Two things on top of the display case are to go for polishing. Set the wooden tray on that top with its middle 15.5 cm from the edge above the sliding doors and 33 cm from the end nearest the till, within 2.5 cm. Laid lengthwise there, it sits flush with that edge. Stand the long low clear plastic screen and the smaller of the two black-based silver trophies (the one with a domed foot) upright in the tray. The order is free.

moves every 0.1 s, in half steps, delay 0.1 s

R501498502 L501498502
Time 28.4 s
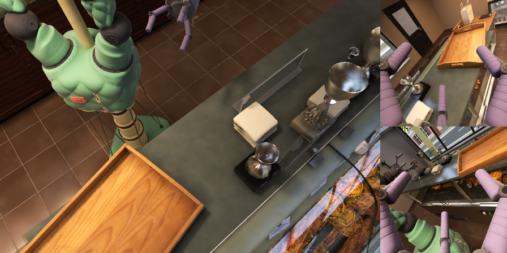C564 R349633360592507461460512409102e307590461 L483622374472507404404497528102e421582441

L497500499500500489500
L495504491502500476500
R499496504 L491508482503502454500
L489512474504502439500
L487516469506506426500
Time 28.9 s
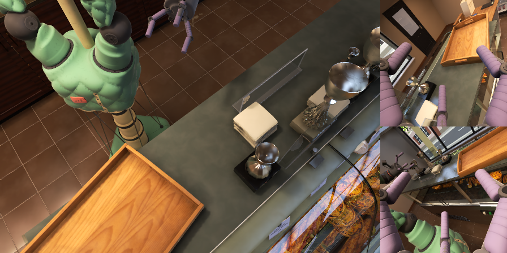C564 R349633360592507461460512409102e307590461 L482624371474515405406518529102e419583444

L485518465508508421500
L485520463509512416500
L485520463509514416500
L485522463509516416500
L485522463509518418500
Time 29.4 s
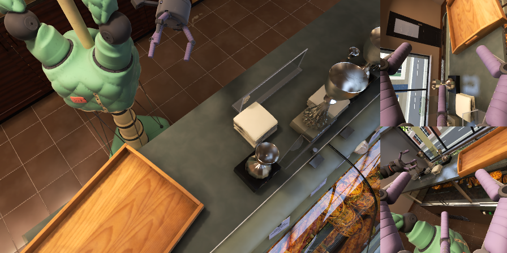C564 R348633360592507461460512409102e307590461 L479629362481536409436566539102e417584458

L486524460509520418500
L486526460510522420500
R501498502 L485528459510524420500
L485530459513526421460
L483532457513528421460
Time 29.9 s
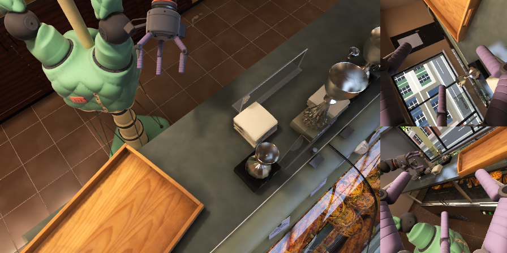C564 R348633360592507461460512409102e307590461 L476636352492552415491585553102e428588472

L484532455513528421460
L482532455514528425500
L483530457514528431500
L484528461513528436460
L487530462514526438471
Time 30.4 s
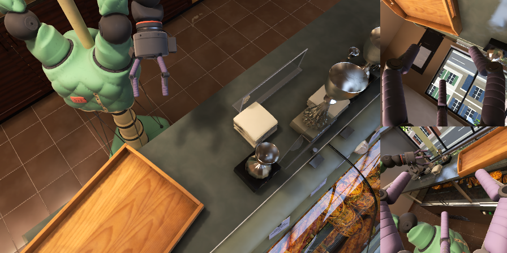C564 R349633360592507461460512409102e307590461 L472644343506562422546567558064e444590473

L487532462515526440500
L486534460518528436500
L485540457521528433500
L483544453522530431500
L482546449525530427500
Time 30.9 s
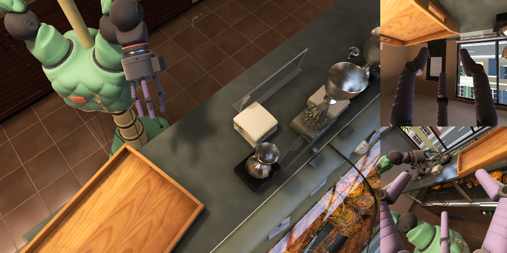C564 R349633360592507461460512409102e307590461 L469652333521567429581528551054e454591461

L482550449527530427500e517508403
L482552449531528425500e507510394
L482554449534528429500
L482554449539526429500
L483554451541524435500
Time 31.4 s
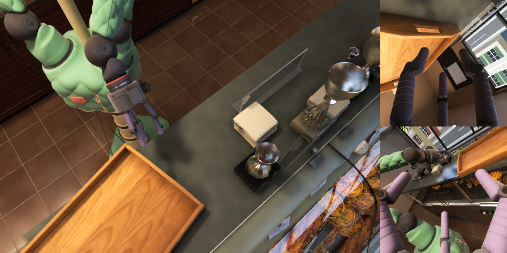C564 R349633360592507461460512409102e307590461 L465665321543567440590469531054e456592438

L481550454543522440500
L484542461538518451500
L488532472532514463500
L492520484521510476500
hold
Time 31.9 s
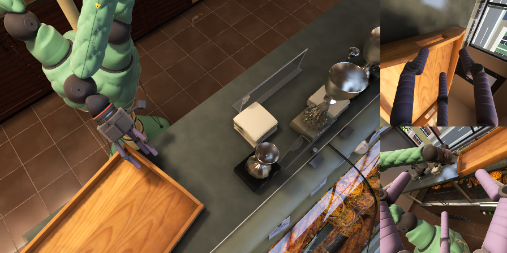C564 R348633360592507461460512409102e307590461 L462674312559565451576435506054e452594416

hold
hold
hold
hold
hold
hold
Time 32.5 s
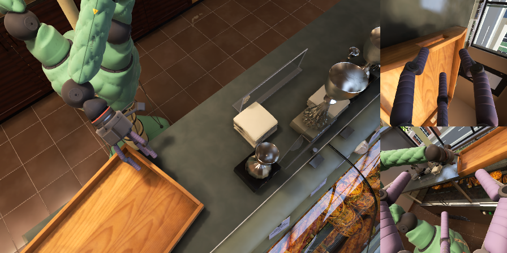C564 R348633360592507461460512409102e307590461 L462674312560564452575434504054e451595415

L501494504
L502494506
hold
hold
hold
L511516496
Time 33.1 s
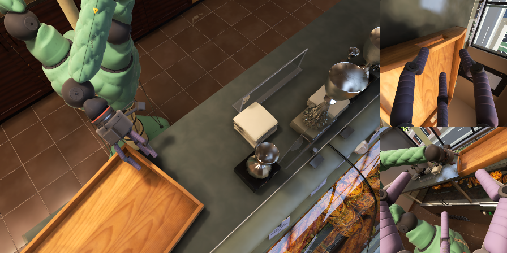C564 R349633360592507461460512409102e307590461 L462674312560564452575434504054e452595416

L524536489
L533550484
L533552480500502500500
L529548481
L526542482
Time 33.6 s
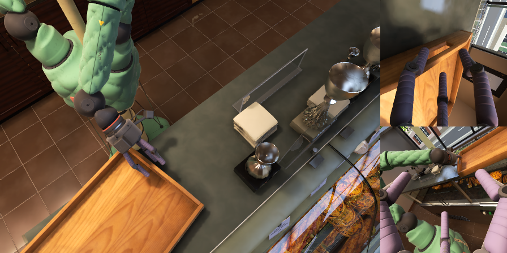C564 R349633360592507461460512409102e307590461 L468683309560564452575434504054e452597411

L521530486
L516522490
hold
L504502499
hold
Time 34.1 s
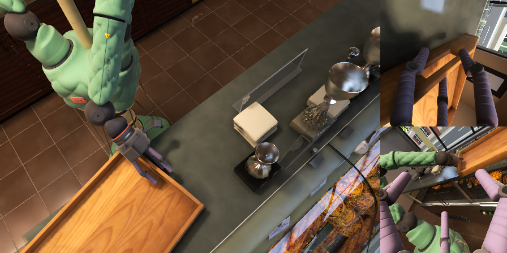C564 R349633360592507461460512409102e307590461 L472689306559564452575434504054e453600406

L499496503500500500460
L499496503500500500460
L499496503500500500460
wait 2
L501498504500500500460
L501498504500500500469
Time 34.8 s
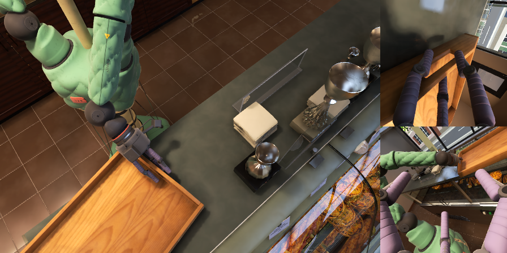C564 R349633360592507461460512409102e307590461 L472689306560564452575434504022e453600406

hold
hold
hold
L518498515501506502500
L536498525501510502500
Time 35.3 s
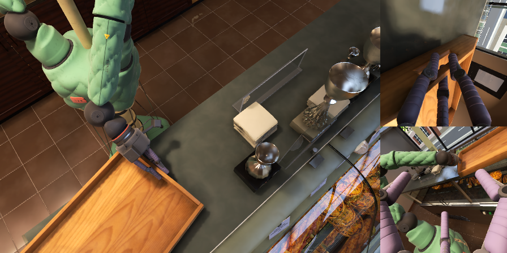C564 R348633360592507461460512409102e307590461 L472689306560564452574433504018e453600406

L558498539498514501500
L571498545498516501500
L576496547498516501500
L575494544499516503500
L574492542498514501500
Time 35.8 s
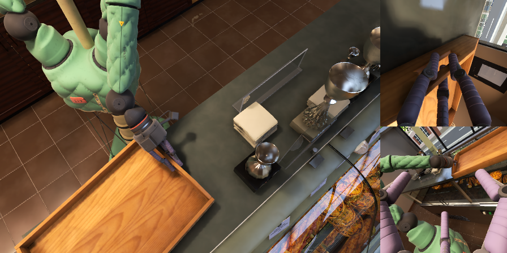C564 R349633360592507461460512409102e307590462 L485689314555564446574433496018e458598417

L575492537498514501500
L574492535498514501500
L574490535498512501500
L566490532498510501500
L556490527498508501500
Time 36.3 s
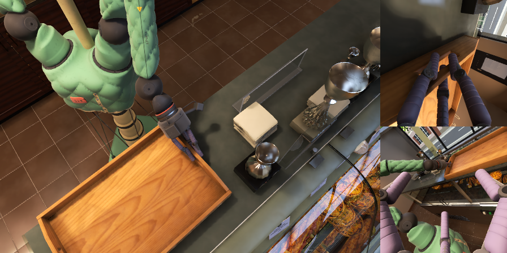C564 R349633360592507461460512409102e307590461 L500689321549564442574433489018e459596426

L536490517
hold
hold
hold
L497492503499500503500
hold
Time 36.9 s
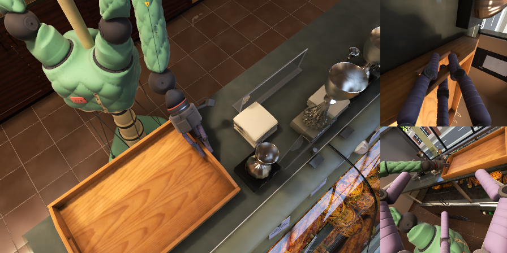C564 R349633360592507461460512409102e307590461 L505689323548564441573433487018e460596427

hold
hold
L499494503499500503537
hold
hold
hold
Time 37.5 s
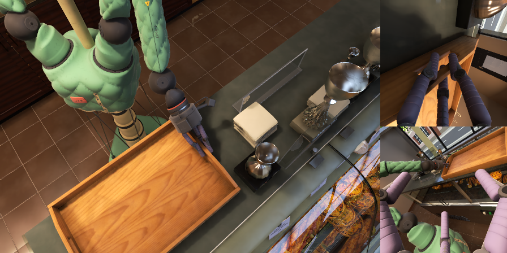C564 R349633360592507461460512409102e307590461 L505688323548564440574433488029e460596427

L498500505
L498500505500500500500
L496486506
L491464512
L495432515500500500540
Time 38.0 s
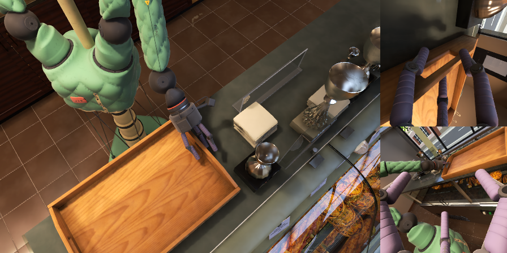C564 R349633360592507461460512409102e307590461 L505688323548564440574434487055e459595429

L500408519500500500540
L524396513500498500540
L557404499500496500540
L586416485500496500540
L606428475500494500538
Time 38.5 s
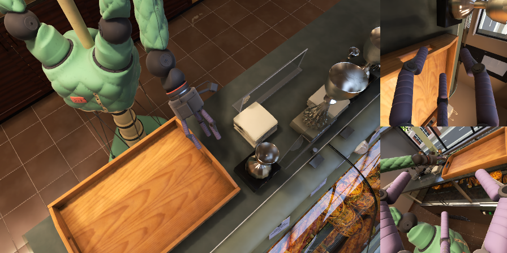C564 R348633360592507461460512409102e307590461 L510669325549564441574434489071e458589435

L608434475
L602440477500496500500
L585448483499496498500
L566458487
L542470494
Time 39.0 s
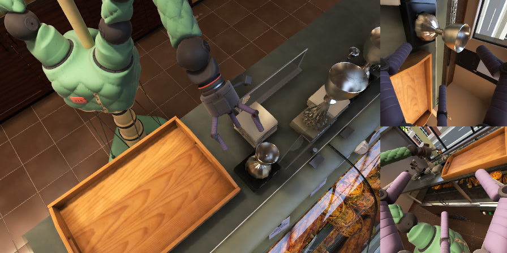C564 R349633360592507461460512409102e307590461 L531657319550565443575434491102e463590428

hold
L507490502
L499494503498498501500
hold
hold
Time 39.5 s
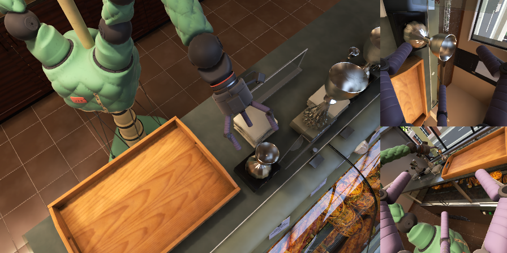C564 R349633360592507461460512409102e307590461 L536654319551564443575434492102e463591427

hold
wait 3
L496496506
hold
hold
L499494503
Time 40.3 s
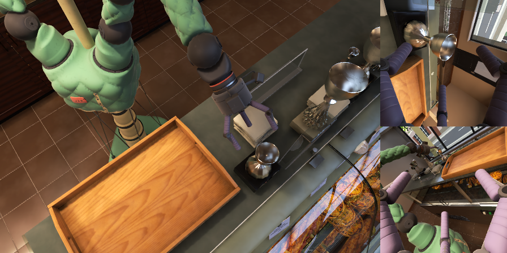C564 R349633360592507461460512409102e307590461 L535654319551564443575434492102e463590427

hold
hold
L511512488
L524530472
L534546458
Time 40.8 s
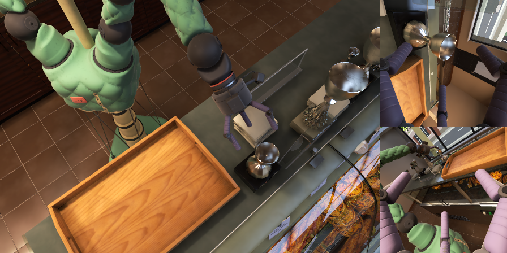C564 R349633360592507461460512409102e307590461 L536655318551564443575434492102e465592425

L541548454
L538544457
L531536468
L522526477499500498500
L514516485
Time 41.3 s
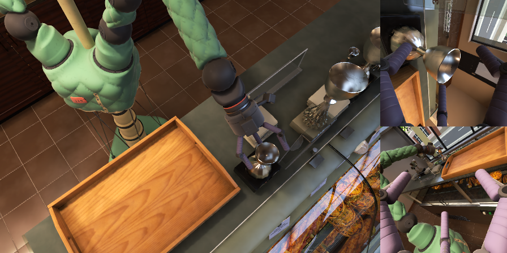C564 R349633360592507461460512409102e307590461 L544666308551565443575434492102e471598414

L507508491
hold
hold
L499496504500500500460
L498494505500500500460
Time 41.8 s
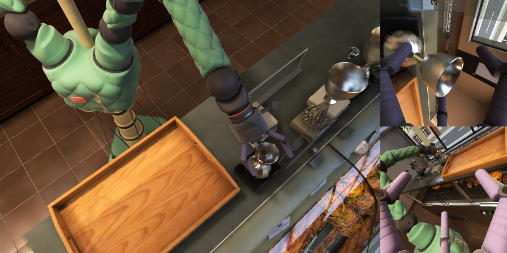C564 R349633360592507461460512409102e307590461 L546668306551564443574434492102e472599412

L498494505500500500460
hold
hold
L497496503500500500460
L497496503500500500460
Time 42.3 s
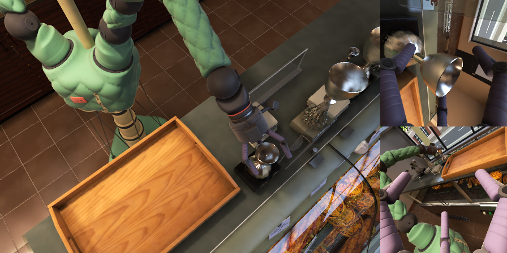C564 R349633360592507461460512409102e307590461 L546668306551564443574434492076e472599412

L497496503500500500460
L499496503500500500460
L499496503500500500460
L499496503500500500490
L499496503500500500490
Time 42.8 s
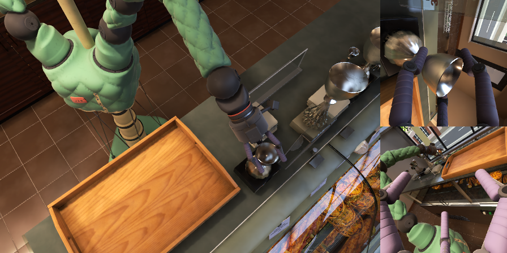C564 R349633360592507461460512409102e307590461 L546668306551565443574434492058e472599412

L499496503500500500490
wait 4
L499478503
L499458503
L497432503
L495414504
L493408505497500499500
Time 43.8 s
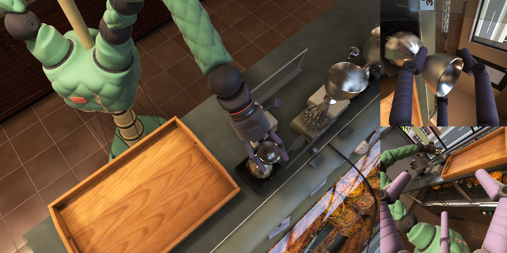C564 R349633359592507461460512409102e307590461 L546662306551565444575434491058e471598414

L495414504
L498430505
L499448503
L499466503
hold
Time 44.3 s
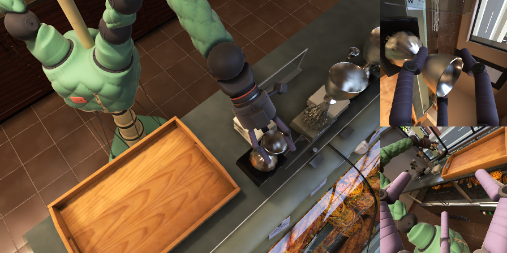C564 R349633360592507461460512409102e307590461 L546647306551565443574434492058e469596415

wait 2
L496494506
hold
L485494499
L463492490
L433492479
